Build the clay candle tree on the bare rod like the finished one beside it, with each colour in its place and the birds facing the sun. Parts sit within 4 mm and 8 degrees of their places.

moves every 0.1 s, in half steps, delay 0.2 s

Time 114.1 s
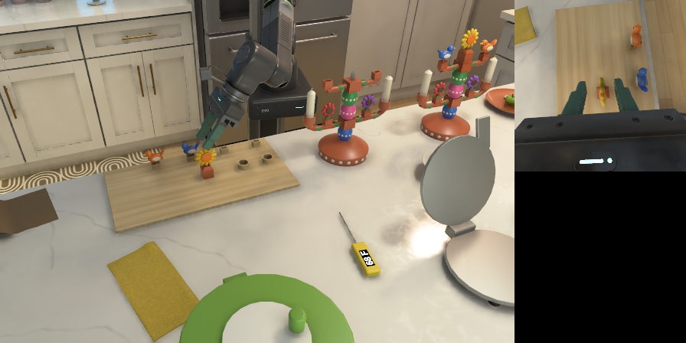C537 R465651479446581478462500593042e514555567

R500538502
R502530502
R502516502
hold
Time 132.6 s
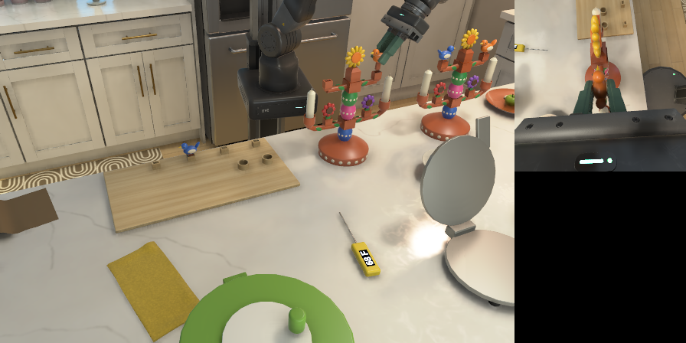C537 R575612517444580477462500593020e554542602

R498520502
R498512502
hold
R496498502
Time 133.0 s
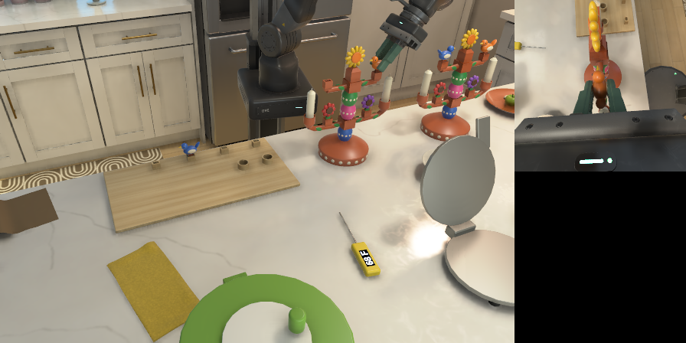C537 R575617517444580477462500593020e555543601

hold
R498498502500502500519
R498498502
hold
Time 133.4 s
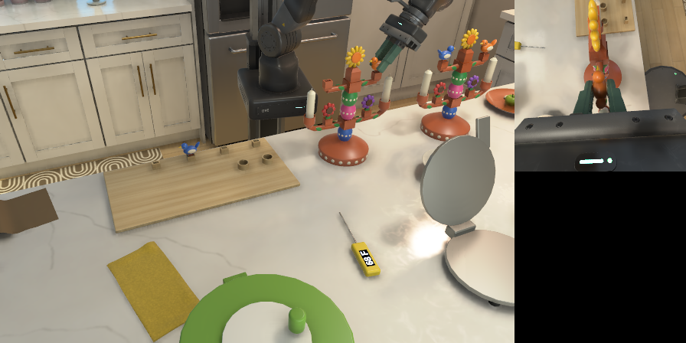C537 R575617518444580477463500593020e555543601

hold
hold
hold
hold
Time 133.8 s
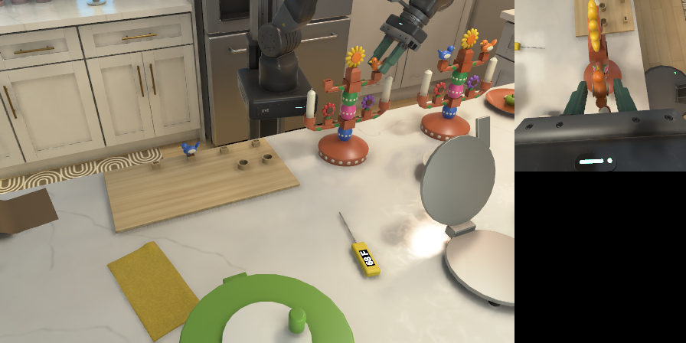C537 R575617517444580478463500593039e555543601

hold
R510482506
R520466510
R518464512
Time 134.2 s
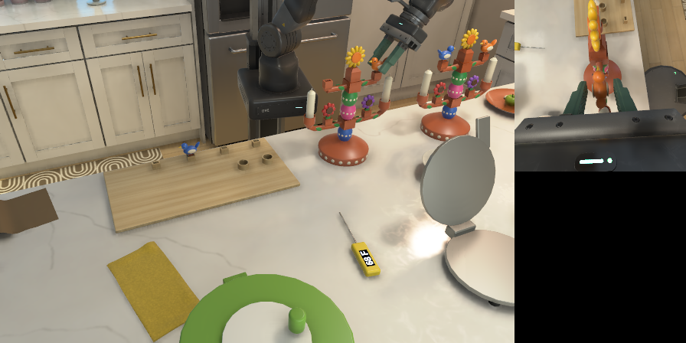C537 R576615518444580478463500593039e555543601

R508468512
R494466514
R476462517
R447458523
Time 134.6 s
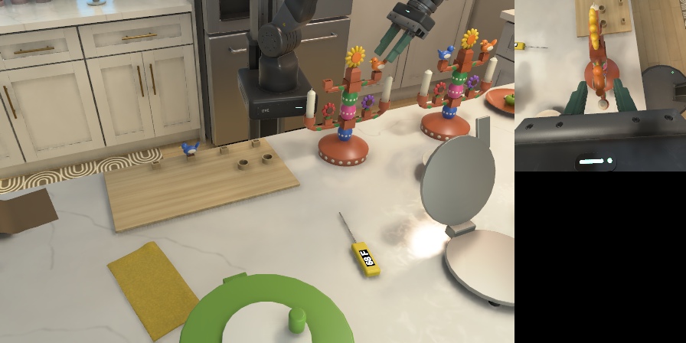C537 R578608520444580478463500593039e555542603

R421458524
R404468520
R396484514
R394500506
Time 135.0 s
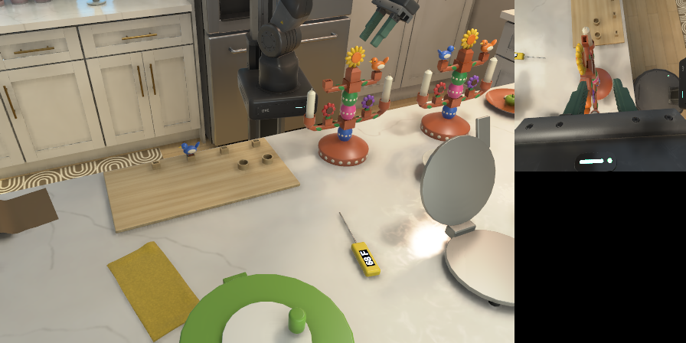C537 R563600524444580478463500593039e543536611

R394512502
R396522494
R398530490500500500503
R402540486
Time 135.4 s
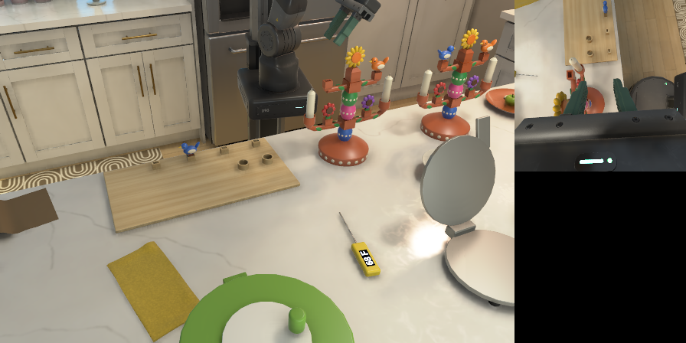C537 R540602524445580478463500593039e533533616

R406546482500500498505
R408550478
R411552476
R413556474
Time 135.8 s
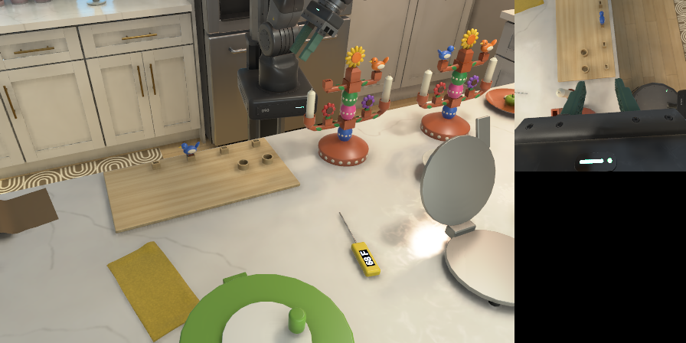C537 R520612520446581478463500593044e528532615

R415558474500500500504
R417558472
R419558470
R419560470
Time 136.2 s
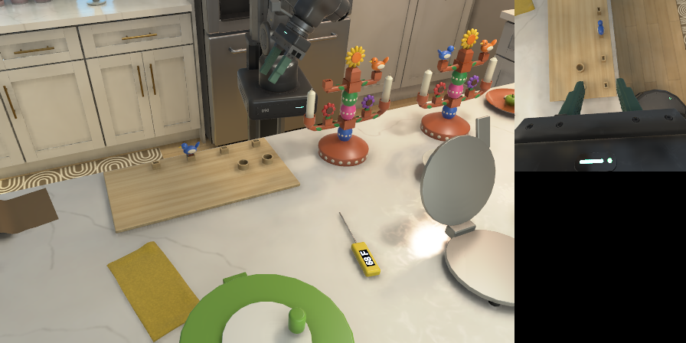C537 R501625514446581478463500593048e525534607

R417560470500500500500
R417558470
R417558470500500498503
R415556470
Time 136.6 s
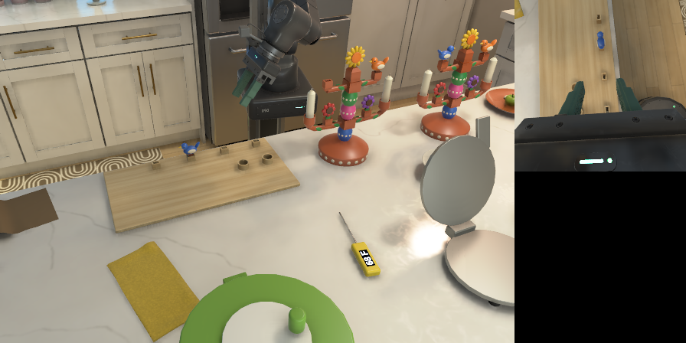C537 R483638507446581479463500593048e521538595

R413554470
R415550472
R417546474
R432536480
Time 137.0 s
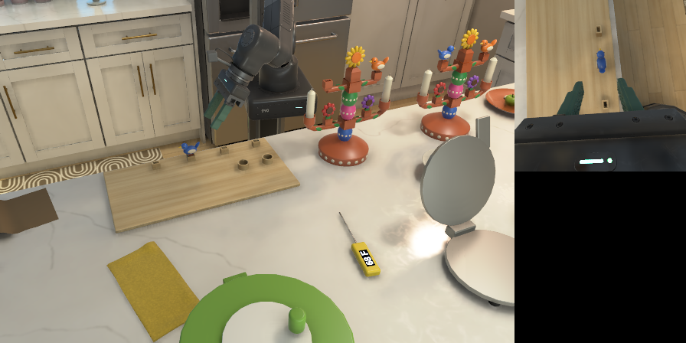C537 R464650501447582479463500593051e513545582

R452522487
R478508495
hold
R502498502
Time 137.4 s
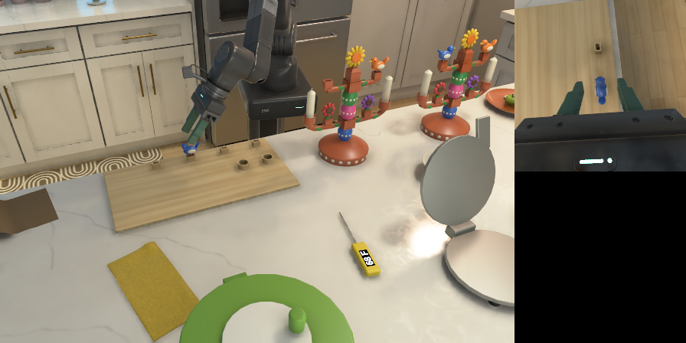C537 R453656497447582479463500593051e507549576

hold
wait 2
R504498502
R506498502
hold
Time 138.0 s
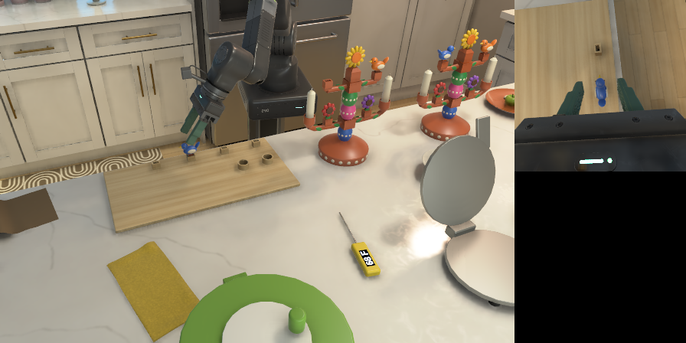C537 R453656497447582479463500593051e507549576

hold
hold
R500514502500498500488
R500528502500496500500
R500538502500496500500
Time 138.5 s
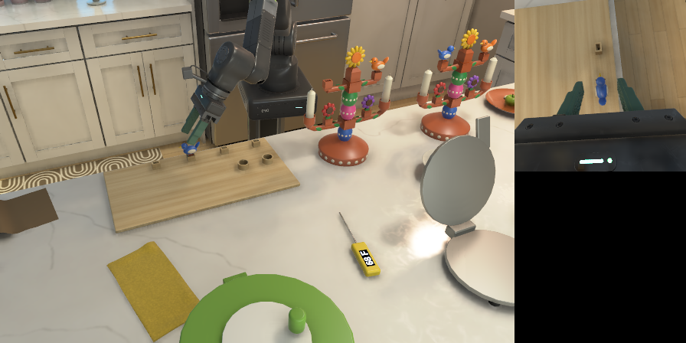C537 R453657497447582479463500593051e507550575

R500540502
R500536502498498500500
R502528502
R502514502
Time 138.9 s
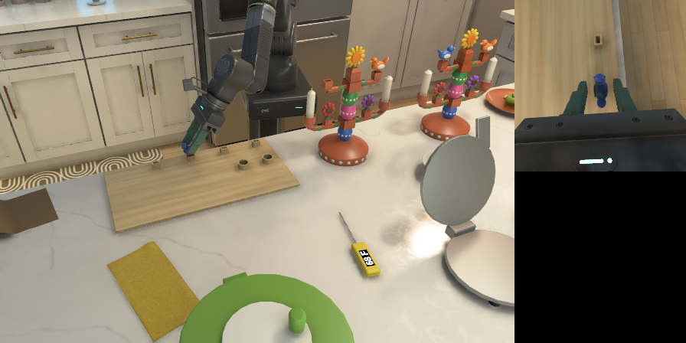C537 R453666497447582478461500592039e505553571

hold
hold
R500498502500500500461
hold
R502498502
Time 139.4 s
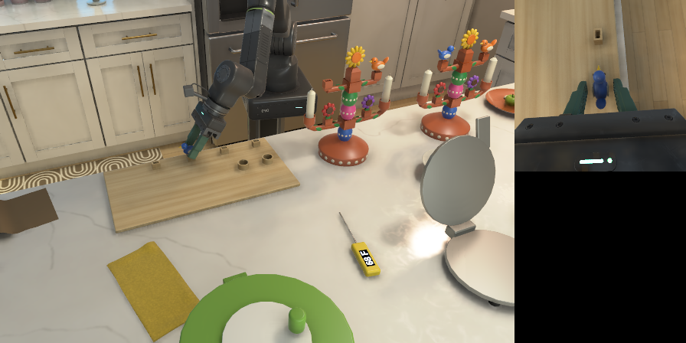C537 R453668497447582477461500592039e505554570

hold
hold
hold
hold
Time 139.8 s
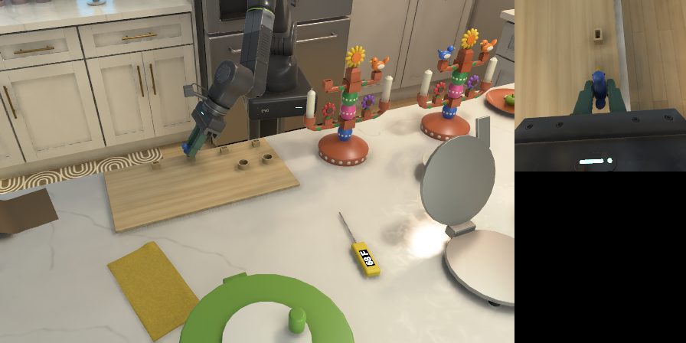C537 R453668497447582477461500592020e505554570

hold
R500478502
R500454504500502500500
R506434506502516494500
R514424510504534486500
R530416519505552478500
R547412529505564472500
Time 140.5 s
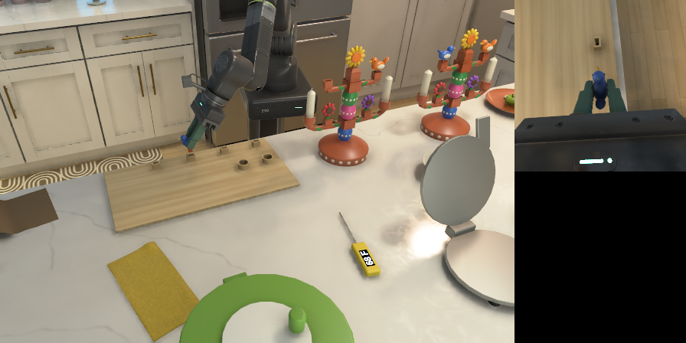C537 R453658498448584482468501595020e507550575

R563414537503572470500
R569424542499576470500
R571432544495578472500
R573438546491580476500
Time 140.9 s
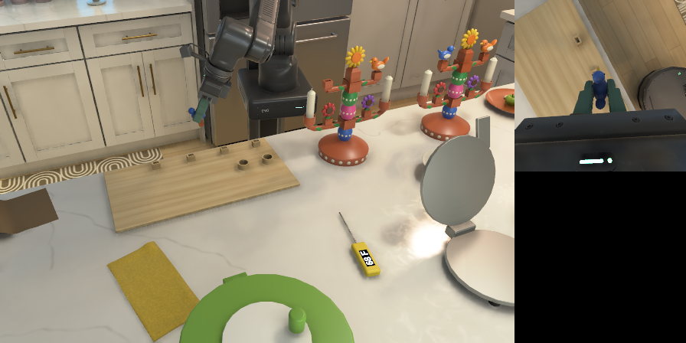C537 R464640504463593505516501599020e511545581

R573444546490582482500
R571446546490582486500
R571450544492584492500
R573452542496584496500
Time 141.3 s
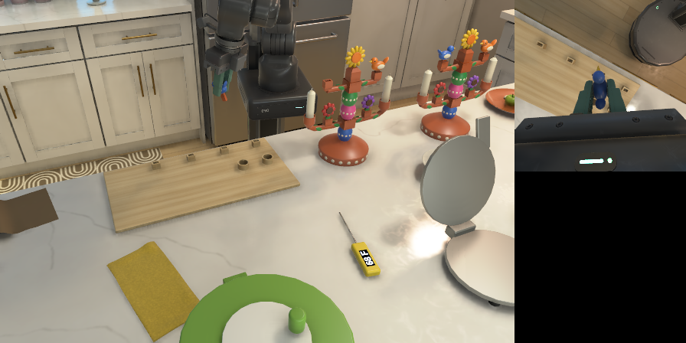C537 R479627513485598513569501573020e513540591

R577454538502584500500
R579456534506584500500
R583460528512582500500
R590464518516582498500
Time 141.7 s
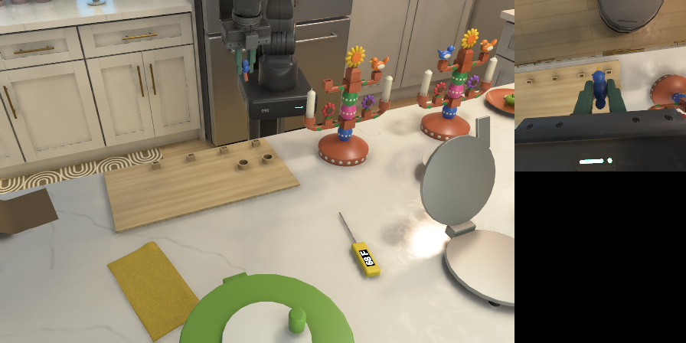C537 R495617521496598517598501519020e517536599

R594470502520582494500
R598476488524580491500
R601484470526578487500
R601492456524578483500
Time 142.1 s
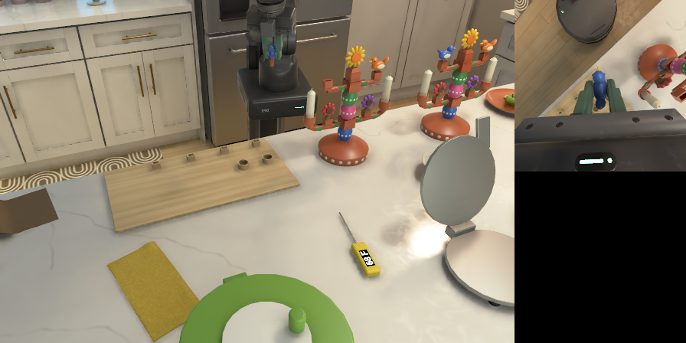C537 R515610523511595527592501460020e520537597

R597498442521574478500
R590502436517566476500
R569504444512550480500
R547504459506534486500
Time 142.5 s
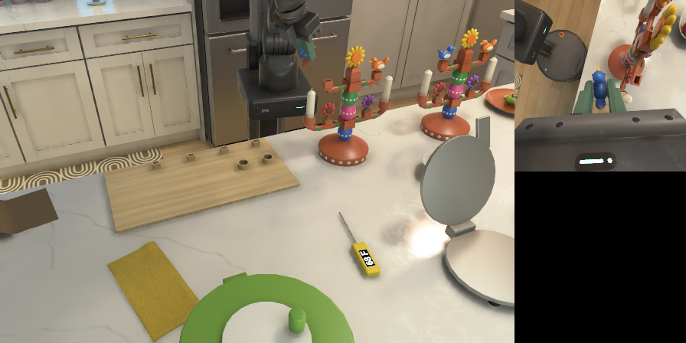C537 R536608513539587529558502418020e521542586

R525502479502518492500
hold
hold
hold
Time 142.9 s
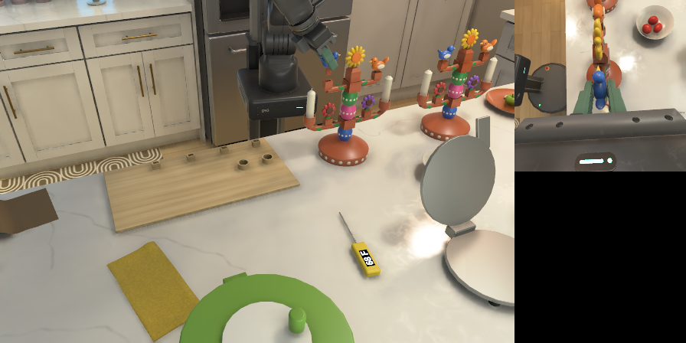C537 R545609505552582524540502408020e521544583

hold
hold
hold
R498500502
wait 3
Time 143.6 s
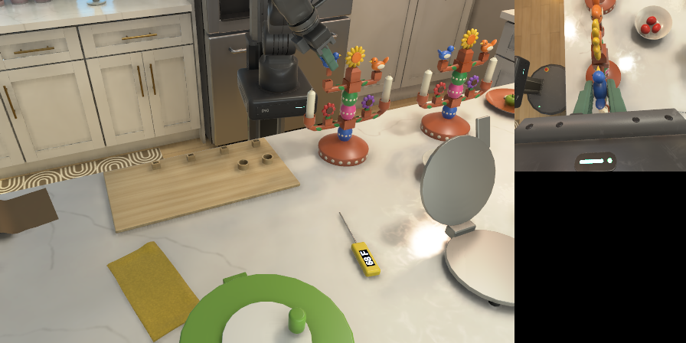C537 R544609505552582524539501408020e521544583

R500508504
R500516504500500498500
R500520502
R500520502
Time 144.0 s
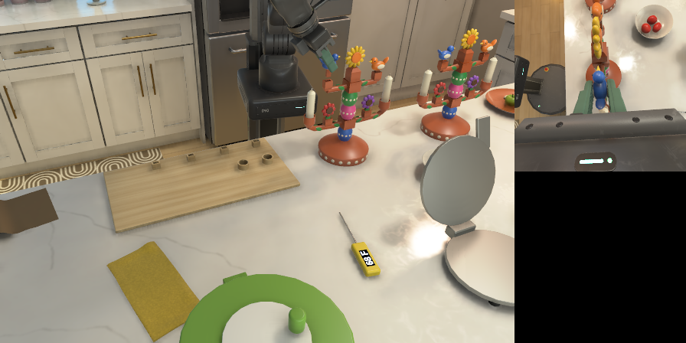C537 R544611505553582524540501408020e521544583

R500520504
R500520502
R500512502
hold
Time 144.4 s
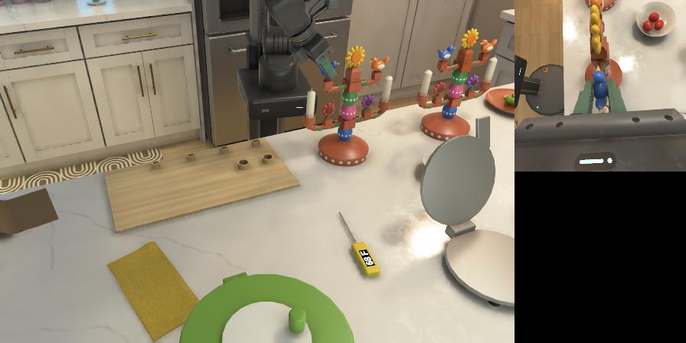C537 R544616505553581524539501408020e521545582

hold
hold
R500500502500500500519
hold
hold
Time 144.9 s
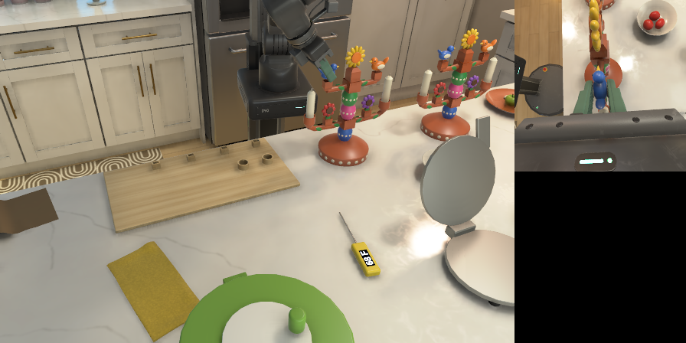C537 R544617505553581524539501408020e521545582

hold
hold
hold
R490482498
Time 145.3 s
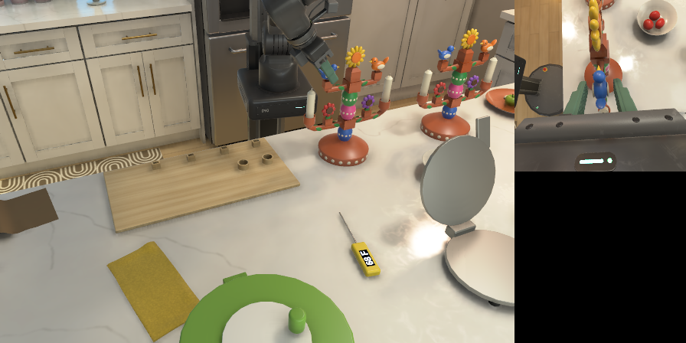C537 R544617505553581524539501408039e521545582

R480468494
R476466493
R474470495500500502509
R456466497498500506500
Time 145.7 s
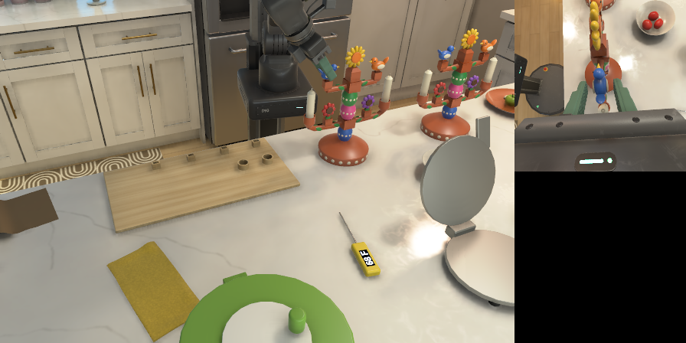C537 R541613504553581524539501408039e520545581

R436462501496500510531
R420466510494500514500
R418476516494498516500
R434488516496498512500
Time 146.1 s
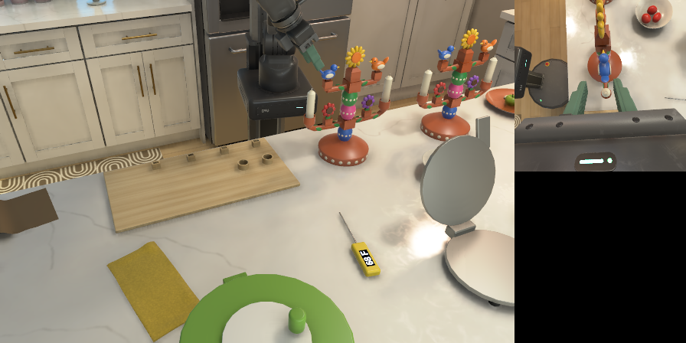C537 R530605503549585522539501408039e516544583

R456496515498500508500
R478500509
R494498506
hold
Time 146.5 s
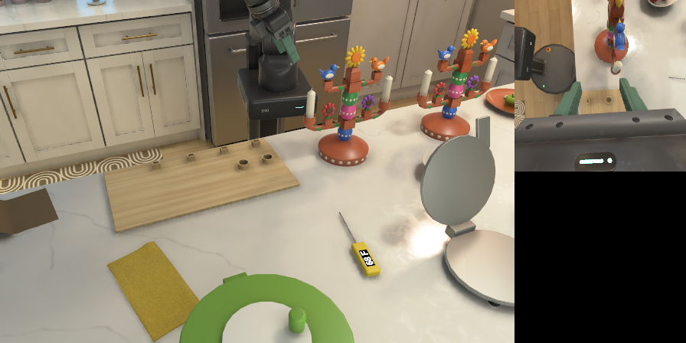C537 R517603506542589520539502408070e514543586

hold
hold
hold
hold
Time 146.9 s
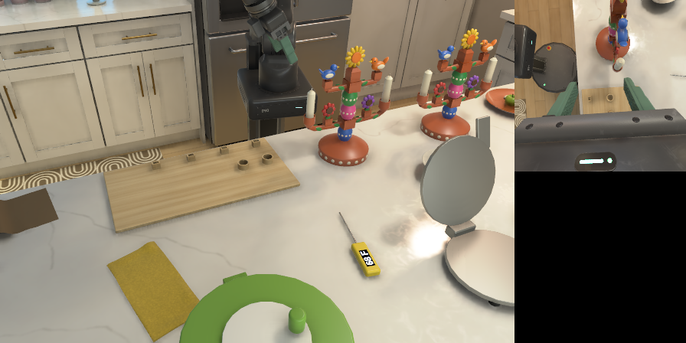C537 R517603506542589520540502408070e514543586

hold
hold
hold
hold
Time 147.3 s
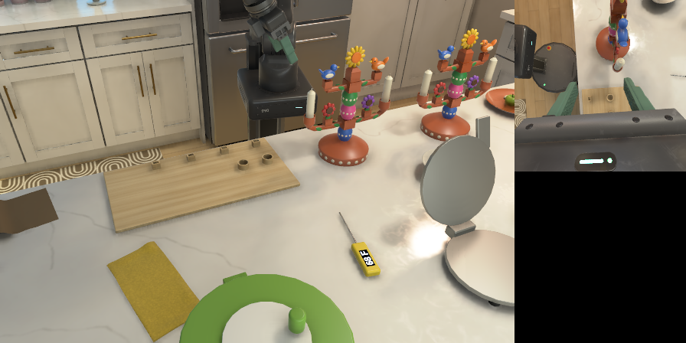C537 R517603506542589520540502408070e514543586

hold
hold
hold
hold
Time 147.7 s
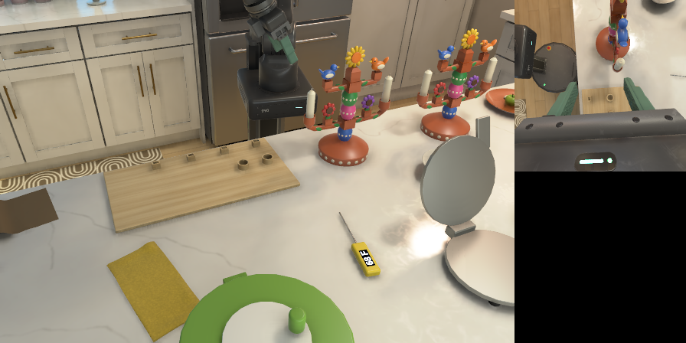C537 R517603506542589520540502408070e514543586

hold
hold
hold
hold
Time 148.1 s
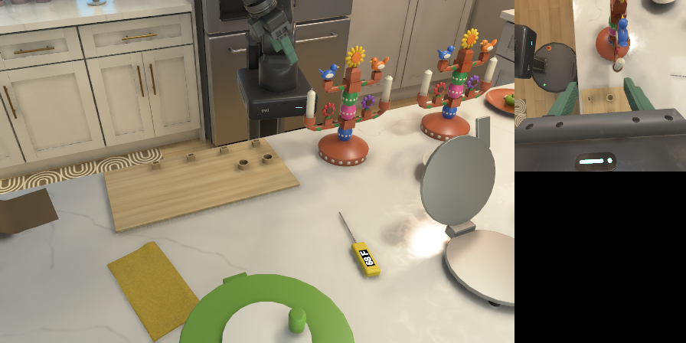C537 R517603506542589520540502408070e514543586

done
